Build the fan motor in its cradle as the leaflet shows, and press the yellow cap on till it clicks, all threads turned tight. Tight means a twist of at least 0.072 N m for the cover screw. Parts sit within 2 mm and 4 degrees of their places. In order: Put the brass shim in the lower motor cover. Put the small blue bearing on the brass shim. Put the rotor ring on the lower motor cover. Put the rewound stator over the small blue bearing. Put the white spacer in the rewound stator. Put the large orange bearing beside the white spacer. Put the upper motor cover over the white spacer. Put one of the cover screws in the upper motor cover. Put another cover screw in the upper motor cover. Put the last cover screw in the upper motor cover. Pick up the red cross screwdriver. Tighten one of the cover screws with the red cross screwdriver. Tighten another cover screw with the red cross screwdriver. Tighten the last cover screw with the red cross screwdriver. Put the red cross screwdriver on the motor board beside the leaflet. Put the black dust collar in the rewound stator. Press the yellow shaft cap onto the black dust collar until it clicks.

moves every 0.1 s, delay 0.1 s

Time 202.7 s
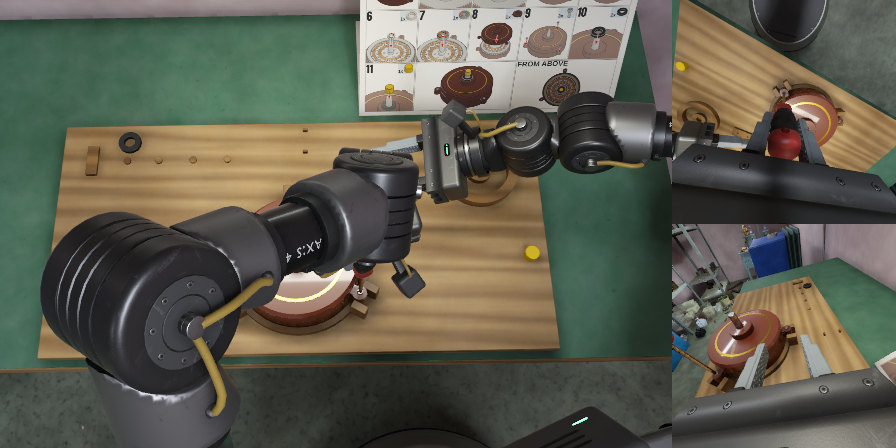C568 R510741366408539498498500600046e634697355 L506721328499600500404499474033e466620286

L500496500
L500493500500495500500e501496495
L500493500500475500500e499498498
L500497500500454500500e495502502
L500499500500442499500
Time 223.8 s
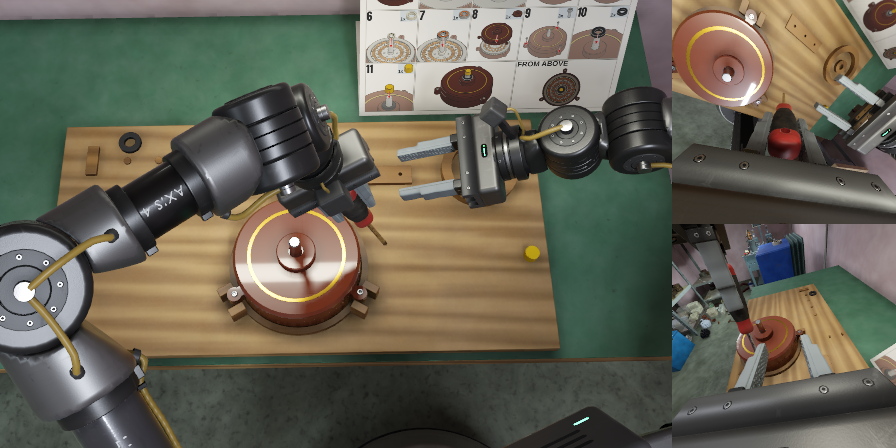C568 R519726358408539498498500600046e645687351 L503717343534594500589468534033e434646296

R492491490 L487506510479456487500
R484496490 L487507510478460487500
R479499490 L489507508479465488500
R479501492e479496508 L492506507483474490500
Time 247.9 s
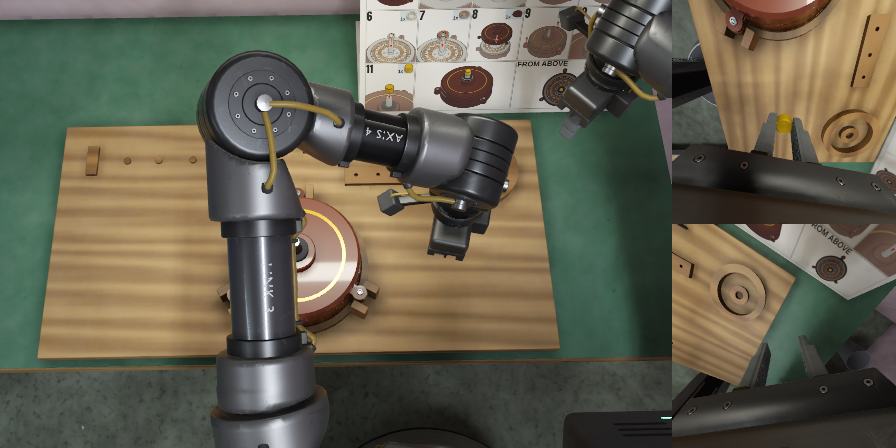C568 R583733382500600499573501569040e612654326 L532748343501600500521500598021e475655341

L442480497e442489478
R500500500 L443481497e444491474
L443483497
L443486496e449494468
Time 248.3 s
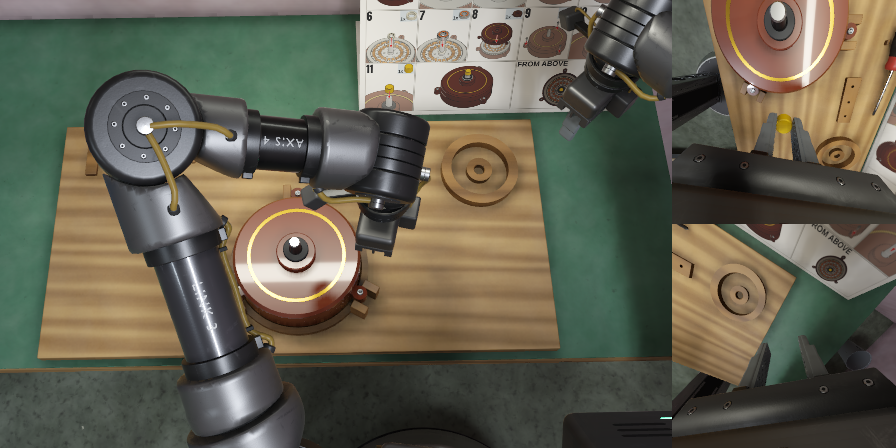C568 R583733382500600499573501569040e611654326 L512741342501600500521500598021e451650332

L448490497e456493467
L456496497e465498473
L469501498
L482503499
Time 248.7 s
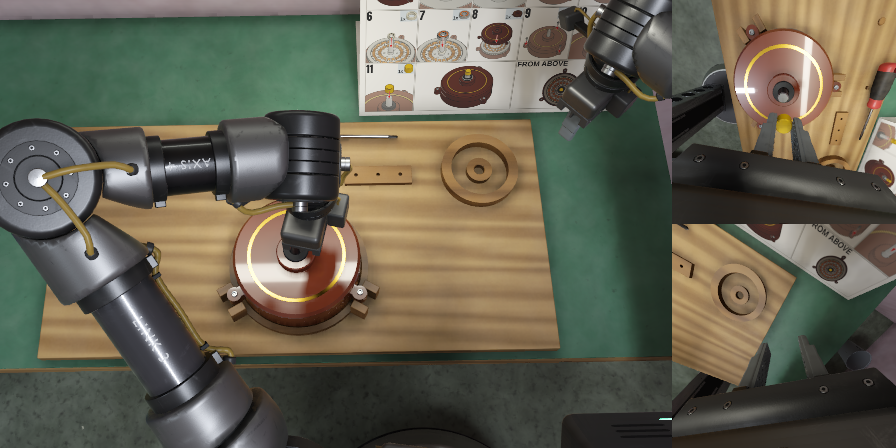C568 R582733381500600499573501569040e611654326 L490736341501600500521500598021e432649320

L492503500
hold
L500501500
hold
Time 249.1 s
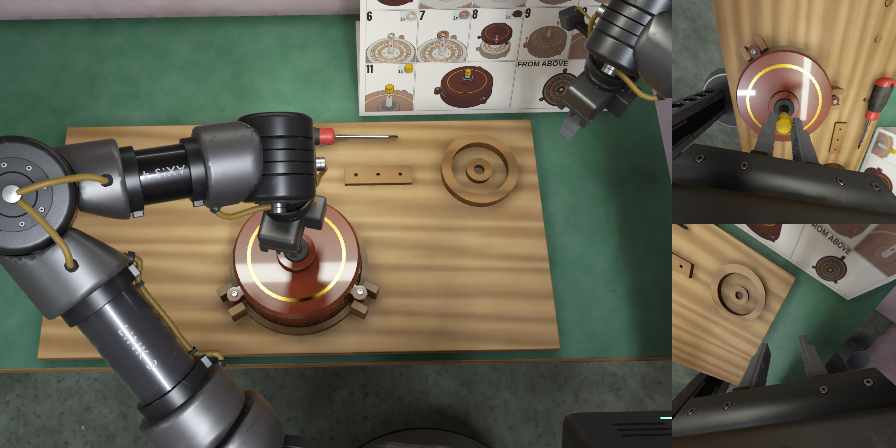C568 R583733382500600499573501569040e611654326 L483737340500600499521500598021e428651318

hold
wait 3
L501502499
L501506500
L500509500
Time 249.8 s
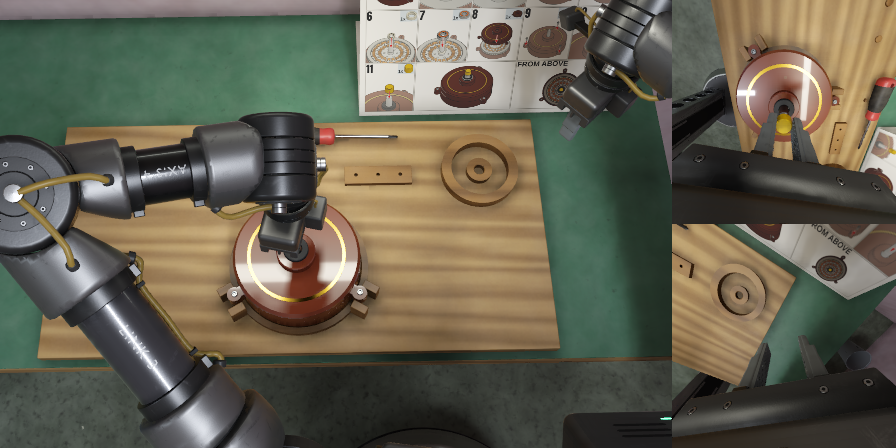C568 R583733382500600499573501569040e611654326 L483737340500600499521500598021e428651318

L500510500
L500510500
L500509499
L500508500
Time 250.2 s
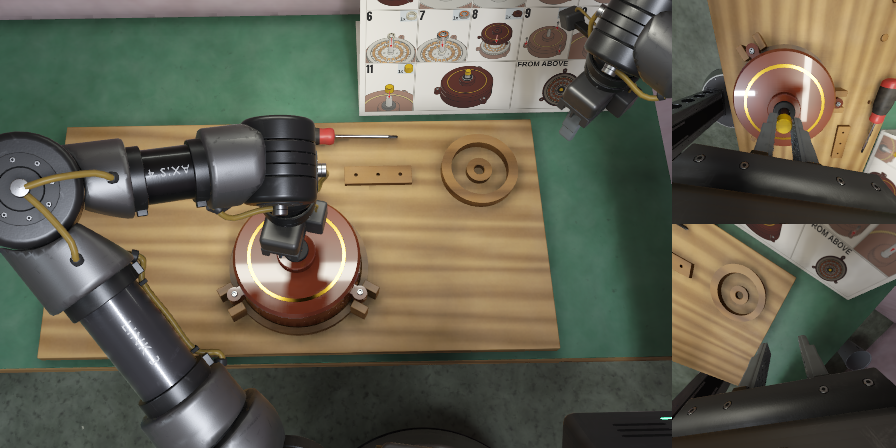C568 R583733382500600499573501569040e611654326 L483741340500600499521501598021e429653320

L501507500
L501506500
L500506500
hold
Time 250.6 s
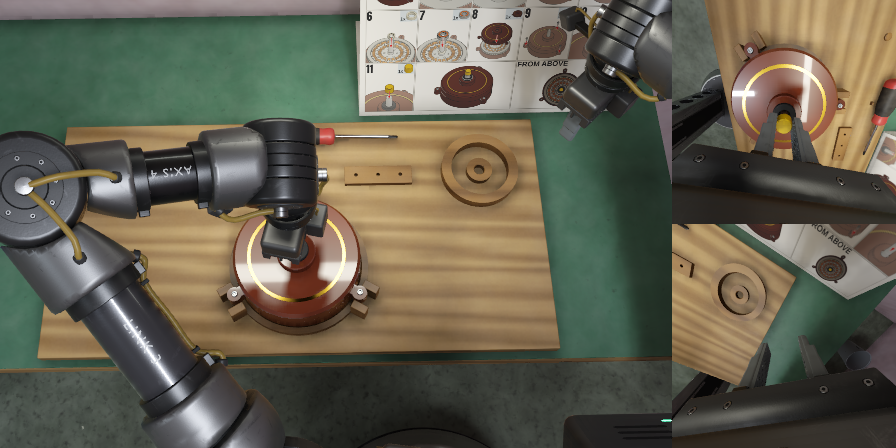C568 R583733381500600500573500569040e611654326 L483743340500600500521500598021e429654320

L500506500
hold
hold
L500504500
L500501500
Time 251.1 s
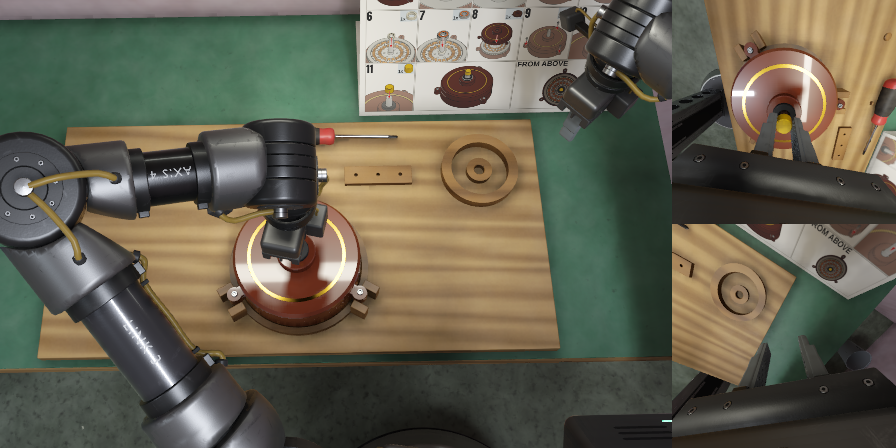C568 R583733381500600500573500569040e611654326 L483743340500600500521500598021e428654320

L500499500
L500497500
L501496500
hold
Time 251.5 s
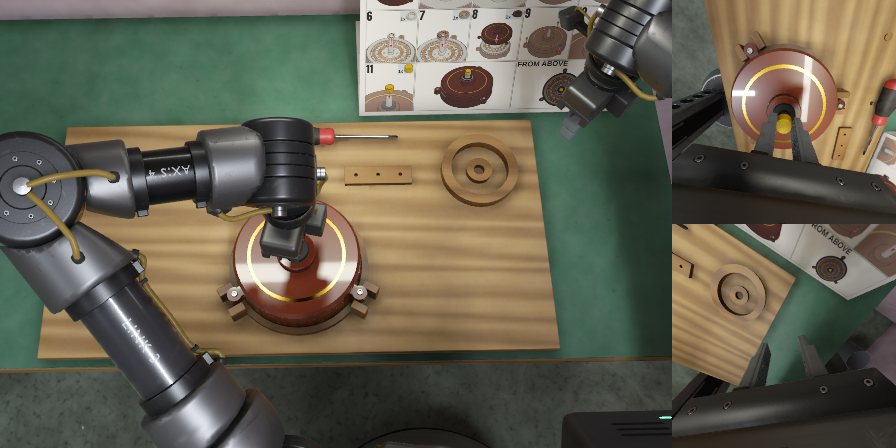C568 R583733382500600499573501569040e611654326 L483743340500600499521501598021e428654320

hold
L501496499501500500515
hold
L500497499
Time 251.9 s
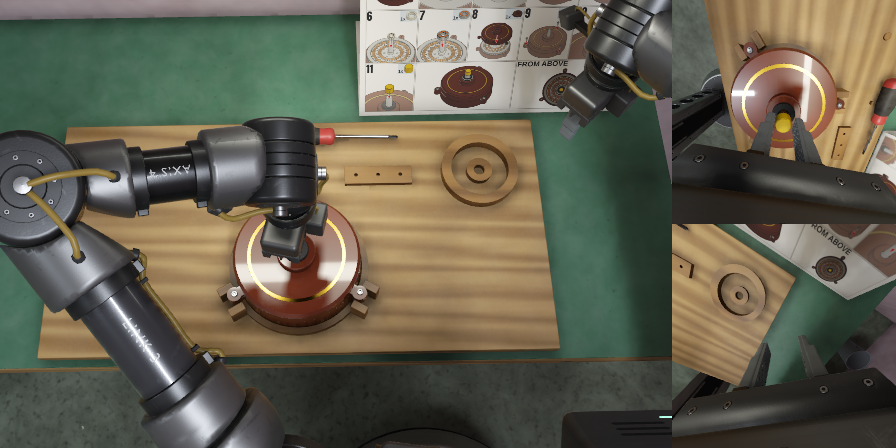C568 R583733382500600499573501569040e611654326 L483742340500600500521500598033e428654320

hold
L499500501
L500497500
L499491500
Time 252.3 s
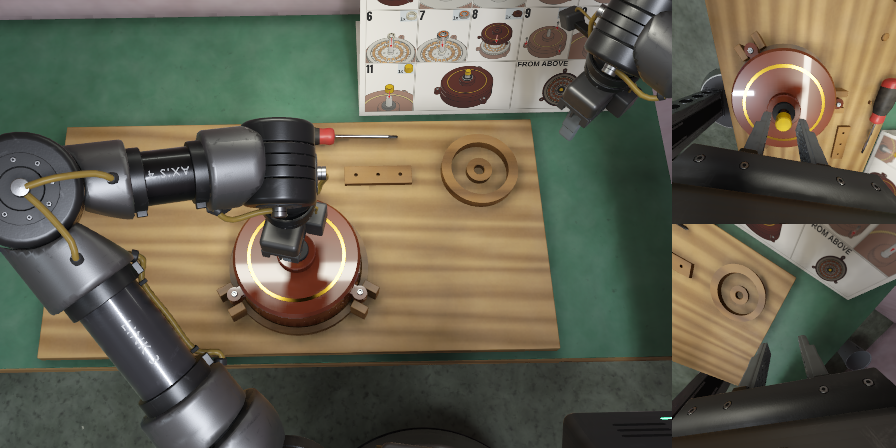C568 R583733382500600499573501569040e611654326 L483741340500600500521500598036e428654320

L497484500
L490481502500500500534
L480480504e488490481
L467482507e483488473
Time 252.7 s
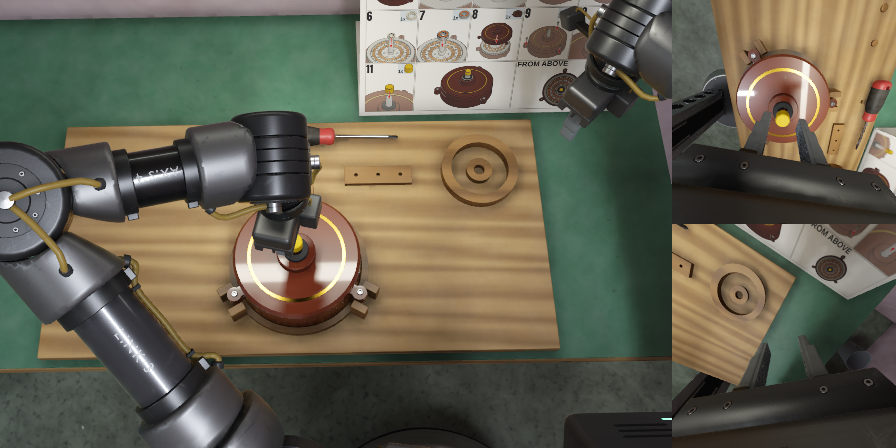C568 R583733382500600499573501569040e611654326 L481735341500600500521500598042e427651317

L456483510e479494471
L450486511e476504473
L447487512e479503475
L449488511e485499477
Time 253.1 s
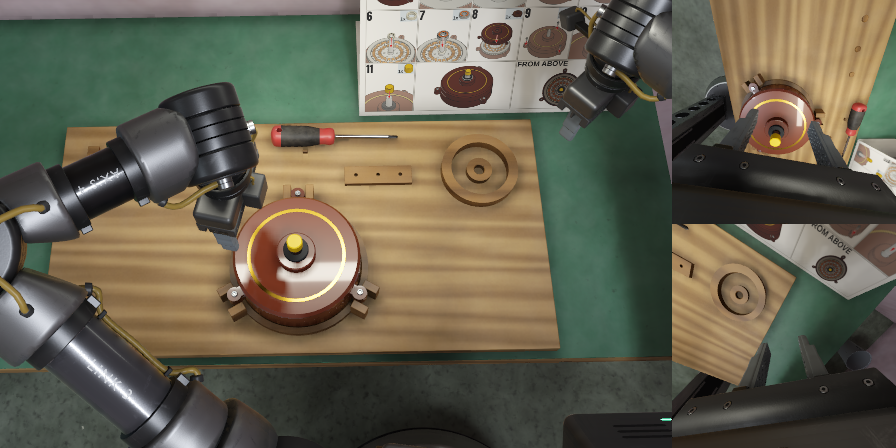C568 R583733381500600499573501569040e611654326 L463729345501600500521500598070e418650306

L455489510e489499482
L465491508e492501488
L476494506e496500494
L486497503e499498497
